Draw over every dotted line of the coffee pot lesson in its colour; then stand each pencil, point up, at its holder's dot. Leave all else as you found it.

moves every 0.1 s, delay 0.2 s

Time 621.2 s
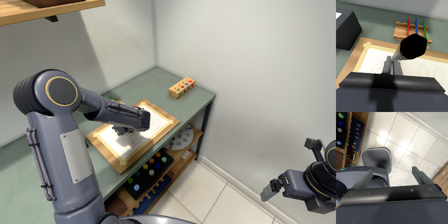C545 R581618282500600500598500479110e583545206 L438648376436563544556500583006e439552315

L506502504
L506502504
L505502504
L504502505
L504502505
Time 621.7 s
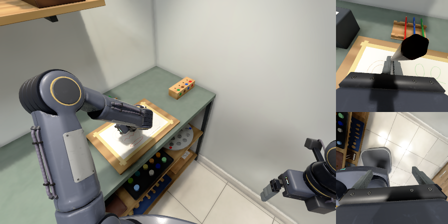C545 R581618282500600500598500479110e583545206 L440648378436563543556500583006e441553316

L504502505
L504501505
L503499503
L501497501
L499496499
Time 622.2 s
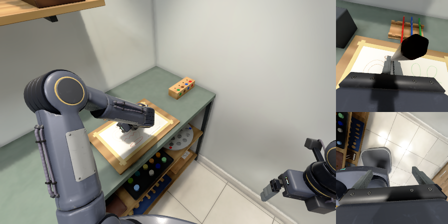C545 R581618282500600500598500479110e583545206 L442648380436564543556500583006e441553317

L498498498
L498502498
L499504498
hold
hold
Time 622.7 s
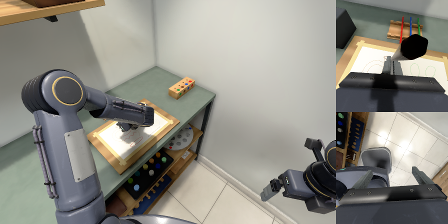C545 R581618282500600500598500479110e583545206 L442648380437564544557500582006e441553317

L502502497
L504502495
L505502493
L505502493
L505502494
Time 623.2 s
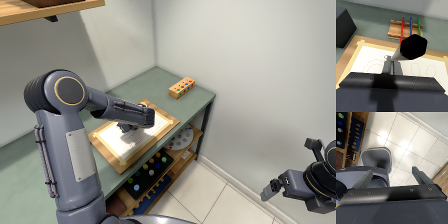C545 R581618282500600500598500479110e583545206 L443648380436563544557500582006e442553317

L505502494
L505502494
L505502494
L505502494e498502501
L505502494
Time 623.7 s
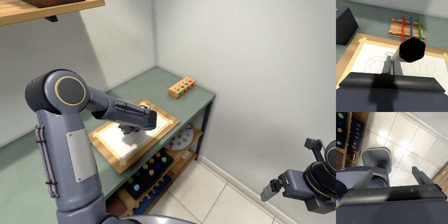C545 R581618282500600500598500479110e583545206 L445648377436563544557500582006e443553317

L504502495
L505502495
L506502494
L506502494
L505502494
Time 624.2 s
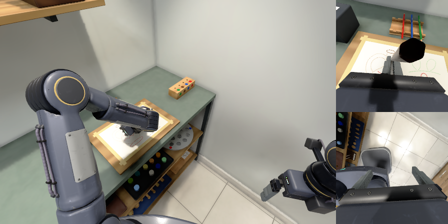C545 R581618282500600500598500479110e583545206 L446648375436563544557500582006e443553317

L505502495
L505502495
L506502495
L506502495
L506502495
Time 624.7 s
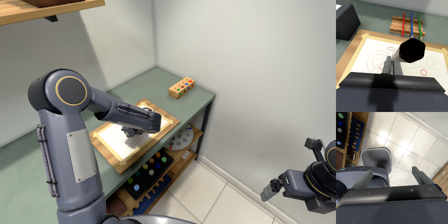C545 R581618282500600500598500479110e583545206 L449648374436563544557500582006e444553317

L506502496
L507502497
L507502498
L508502498
L508502499
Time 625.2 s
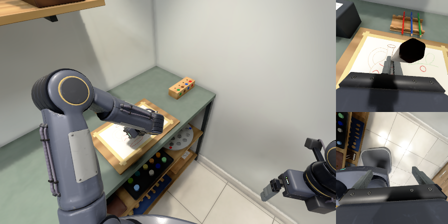C545 R581618282500600500598500479110e583545206 L451648372436563544556500583006e445553318

L507502500
L507502500
L508502501
L508502501
L507502501
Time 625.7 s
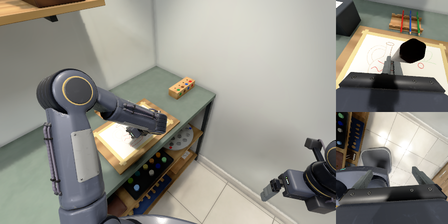C545 R581618282500600500598500479110e583545206 L454648372436563544556500583006e447553318

L507502501
L508502501
L508502500
L507502499
L507502499
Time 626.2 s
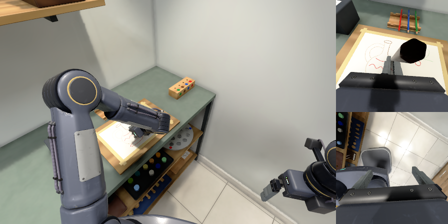C545 R581618282500600500598500479110e583545206 L457648373436563543556500583006e449554320

L507502499
L507502499
L507502498
L508502498
L508502497
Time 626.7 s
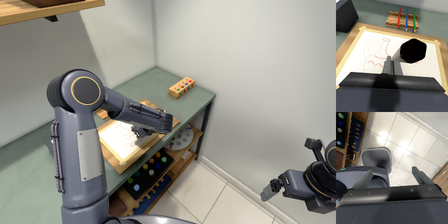C545 R581618282500600500598500479110e583545206 L460648373436563544556500583006e450555320

L507502497
L506502497
L506502496
L507502496
L506502496
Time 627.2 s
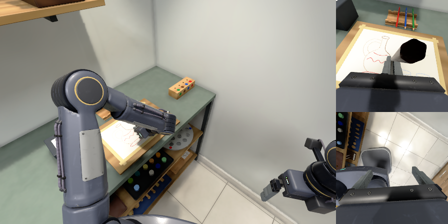C545 R581618282500600500598500479110e583545206 L462648372436563544556500583006e452555321

L506502495
L506502495
L506502494
L505502494
L504502494
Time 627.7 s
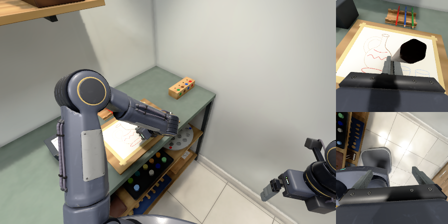C545 R581618282500600500598500479110e583545206 L465648370436563544557500582006e453555321

L504502494
L504502493
L504502493
L504502493
L503502493
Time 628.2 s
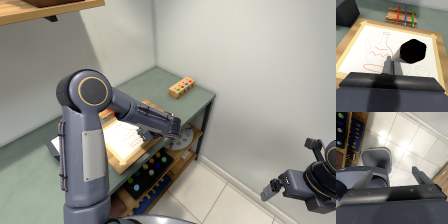C545 R581618282500600500598500479110e583545205 L467648368436563544557500582006e454555320

L503502493
L502502492
L501502492
L501502492
L500502492
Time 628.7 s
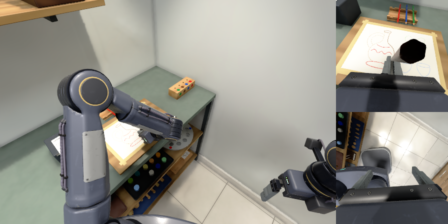C545 R581618282500600500598500479110e583545205 L468648366436563545557499582006e455554320

L500502492
L499502492
L499502492
L499502492
L498502492
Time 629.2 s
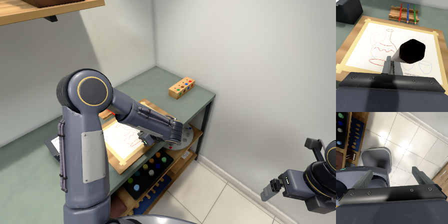C545 R581618282500600500598500479110e583545206 L468648363437563545557499582006e455553319

L498502492
L498502494
hold
hold
L499499498
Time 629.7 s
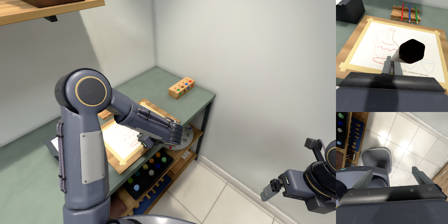C545 R581618282500600500598500479110e583545206 L468648360437563545557499582006e455553318

L496497499
L484495506e485498497
L470495512
L463497516
L463499515
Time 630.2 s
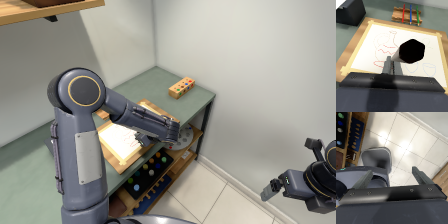C545 R581618282500600500598500479110e582545206 L463647362437564543557500582006e452552317

L464499515
L466499514
L478500509
L490502503
L497504500
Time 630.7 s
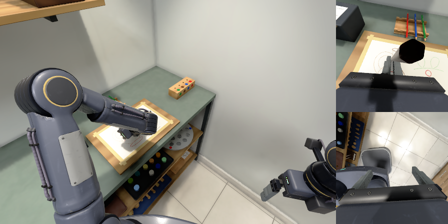C545 R581618282500600500598500479110e583545205 L444647371437564543557500582006e441550313

L499505499
L498503498
L495502496
L493502495
L493502495
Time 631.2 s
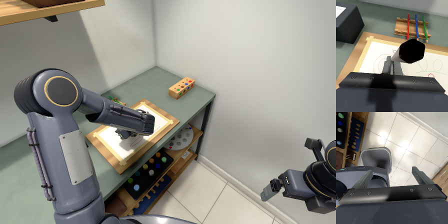C545 R581618282500600500598500479110e583545206 L443648371437564544557499582006e440551314

L493502495
L494502495
L494502494
L494502493
L495502493
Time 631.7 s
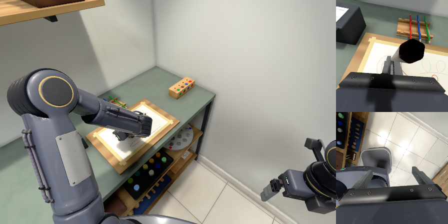C545 R581618282500600500598500479110e583545206 L440648369437564545557499582006e439550312

L495502493
L496502492
L497502492
L498502492
L499502492
